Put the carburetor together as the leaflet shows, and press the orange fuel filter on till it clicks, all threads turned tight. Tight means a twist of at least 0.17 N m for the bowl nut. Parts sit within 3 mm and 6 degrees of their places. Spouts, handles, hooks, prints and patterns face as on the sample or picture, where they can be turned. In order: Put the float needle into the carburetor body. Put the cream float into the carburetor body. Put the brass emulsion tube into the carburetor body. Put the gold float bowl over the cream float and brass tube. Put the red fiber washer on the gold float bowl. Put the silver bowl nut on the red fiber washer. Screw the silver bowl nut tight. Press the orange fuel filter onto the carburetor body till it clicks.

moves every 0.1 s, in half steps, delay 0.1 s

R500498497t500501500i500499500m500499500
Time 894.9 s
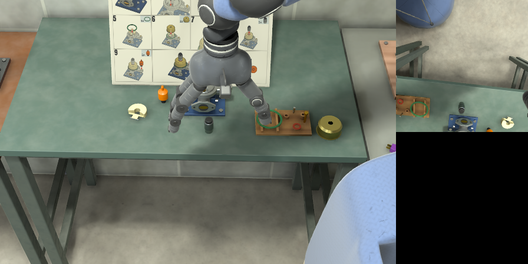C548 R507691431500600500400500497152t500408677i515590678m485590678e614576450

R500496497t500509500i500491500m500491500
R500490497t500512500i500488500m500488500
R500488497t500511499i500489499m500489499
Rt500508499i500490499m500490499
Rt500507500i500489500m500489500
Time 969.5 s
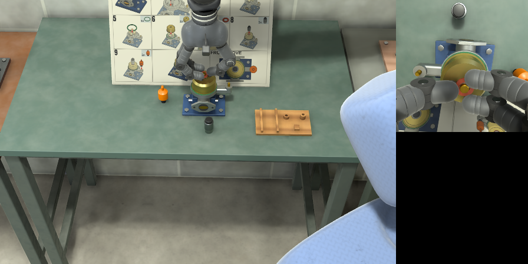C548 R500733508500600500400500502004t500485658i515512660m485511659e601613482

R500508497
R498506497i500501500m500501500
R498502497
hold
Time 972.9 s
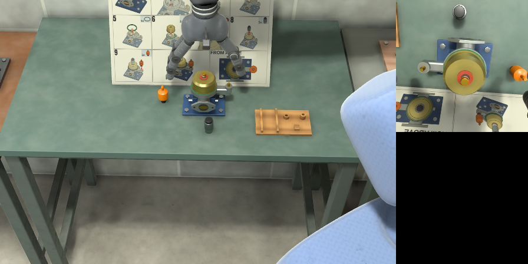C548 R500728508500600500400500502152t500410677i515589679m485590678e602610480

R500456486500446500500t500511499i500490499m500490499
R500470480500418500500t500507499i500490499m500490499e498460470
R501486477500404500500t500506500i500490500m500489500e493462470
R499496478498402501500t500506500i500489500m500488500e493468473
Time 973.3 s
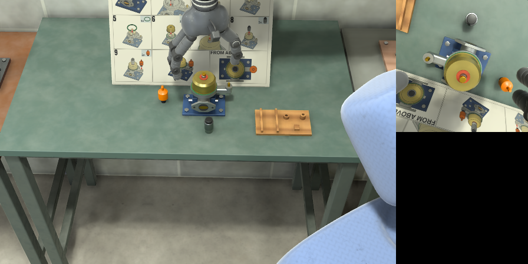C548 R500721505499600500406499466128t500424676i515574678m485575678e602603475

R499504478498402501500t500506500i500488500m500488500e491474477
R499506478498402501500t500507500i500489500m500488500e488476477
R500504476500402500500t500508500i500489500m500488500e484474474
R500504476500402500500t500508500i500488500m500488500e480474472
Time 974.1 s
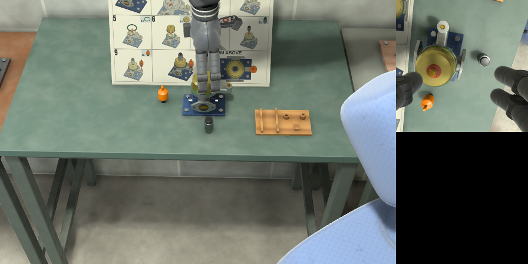C548 R500723497500600498520498402082t500442677i515547678m485546678e597589462

R500504476499402498500t500511500i500488500m500488500e470474462
R501504477499402498500t500512500i500488500m500488500e468476462
R498506477499400498500t500512500i500494500m500495500e466476460
R498504477500402500500t500512500i500494500m500495500e467476457
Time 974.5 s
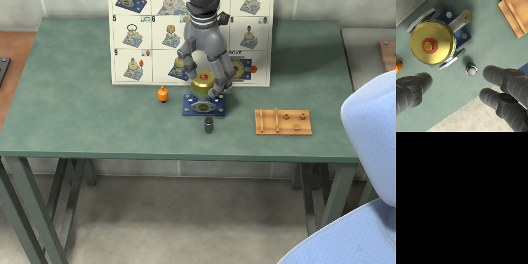C548 R501724492503600498579497439055t500454677i515533678m485531678e591583453

R500506476499402498500t500512500i500496500m500497500e467476457
R500508476499402498500t500504500i500499500m500499500e467480457
R500520476499402498500t500503499i500495499m500496499e463486462
R501534477500404500500t500503500i500499500m500499500
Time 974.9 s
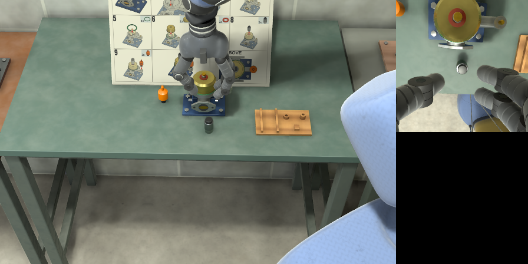C548 R501726487504600501599496515037t500467677i515527678m485527678e582576441

R500550483500424500500t500502500i500498500m500499500e476516507
R499560488500450500500t500504499i500498499m500498499e493538549
R498556494500476500500t500500501i500500499m500500501e508548566
R500540497500492500500t500503500i500498500m500498500e512544561
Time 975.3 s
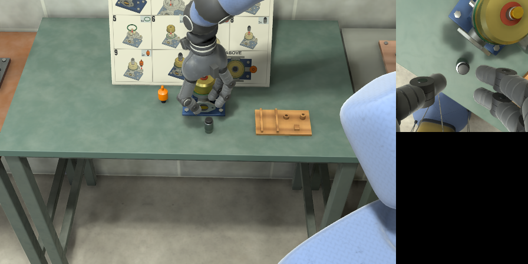C548 R501736484503600502582496558033t500470676i515525678m485525678e579579443

R501520494t500501501i500502501m500501501e510528537
Rt500502500m500501500e503512518
Rm500501500
hold
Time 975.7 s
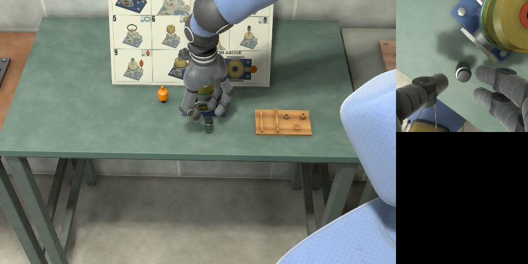C548 R501742484503600502579496561031t500472677i515525678m485526678e581585451

R499502498
R499514498500498500500e503522525
R500530497e510538545
R503540498e511550556
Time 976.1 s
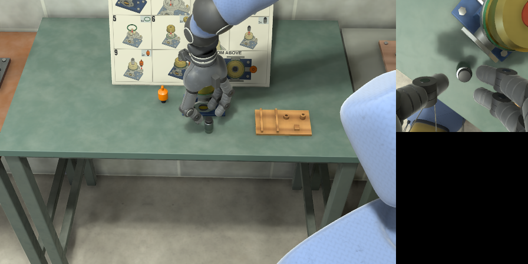C548 R501744484503600502579496561031t500472677i515526678m485526678e582588456

R502538499e511552556
R500530497e509546547
R499520496e506536535
R498510497e502522520
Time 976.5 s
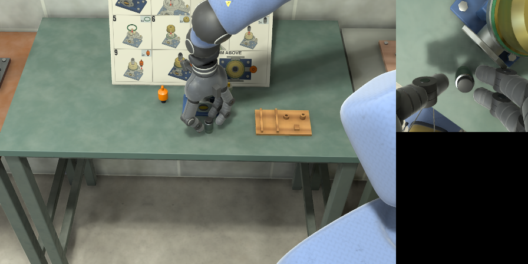C548 R502751484503600502579496561031t500472677i515525678m485526678e584595463

Re500512510
hold
hold
Rt500508500i500492500m500495500
Rt500511500i500489500
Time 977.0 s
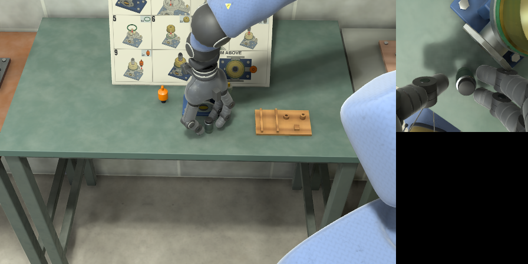C548 R502752484503600503579496561031t500472677i515526678m485526678e585598466

Rt500505500i500494500m500495500
Rt500505500i500499500m500495500
Rt500500499m500495500
Rt500503499i500497499m500498499
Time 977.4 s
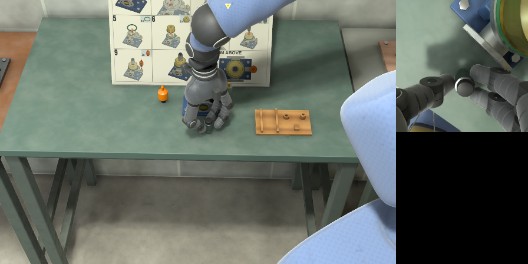C548 R501752484503600502579496561016t500481677i515519679m485519678e585598466

Rt500508497i500492497m500496498
Rt500514494i500487495m500492496
R499488498502498499500t500515493i500487495m500491496e505504506
R499468498t500514494i500487495m500491497e521504512
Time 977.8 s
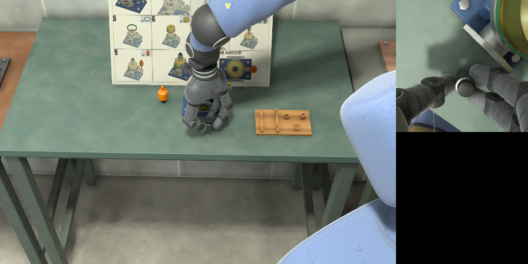C548 R501752484503600502579496561012t500482676i515518678m485517677e585598466

R498444501500488500500t500512496i500488496m500493498e528492505
R495422503500470500500t500509497i500490497m500495499
R492408513500448500500t500510496i500489496m500494498
R488406528500434500500t500512495i500487495m500493497e513458463
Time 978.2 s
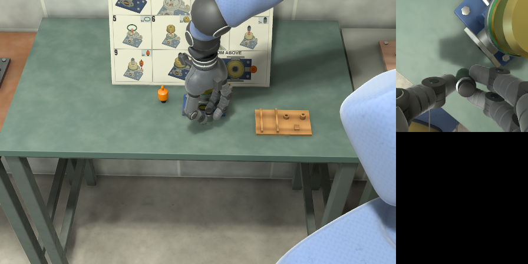C548 R501740485503600504569496572012t500483676i515518678m485517677e591591462

R489416550499430498500t500514494i500486495m500491497e516478481
R492428567499436498500e507486485
R494442573499444498500m500492497
R495452568502454499500
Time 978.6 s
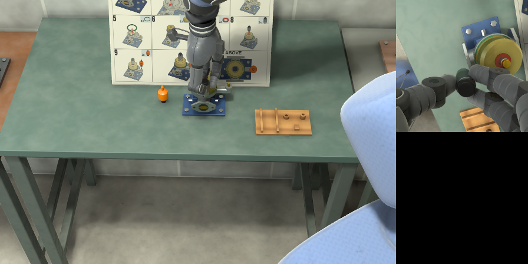C548 R499725494501600504533496594011t500483676i515518678m485516677e593587458

R495468551503466500500
R495492531503478500500
R498508514500490500500
hold
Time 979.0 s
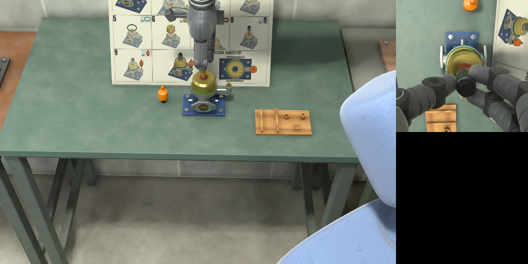C548 R499719506500600505507495600011t500483676i515518678m485516677e591585455

R500500500502500499500
hold
hold
R499500496
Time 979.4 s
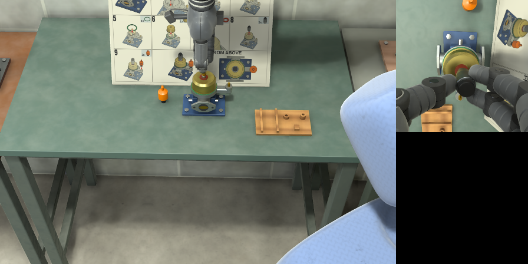C548 R499720507500600505506495600011t500483676i515518678m485516677e590585456

R502502496
R503504498
R502506499
R500508497
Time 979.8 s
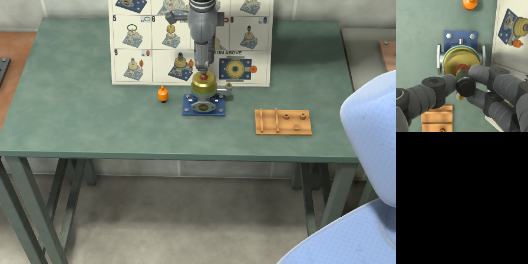C548 R499721507500600505506495600011t500483676i515518678m485516677e591585456

R499508496
R498506497
R498506497
R499506498
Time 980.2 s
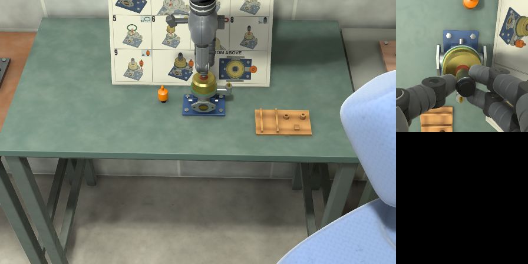C548 R499723507500600505506495600011t500483676i515518678m485516677e590586457

R500506497
R499504498
R499498498
hold
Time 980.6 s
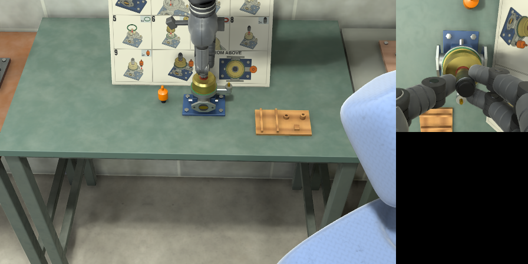C548 R499724507500600505506495600011t500483676i515517678m485516677e590587458

hold
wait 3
R499498498500506500500
R499498498498514501500
R498498497498536501500i500486495
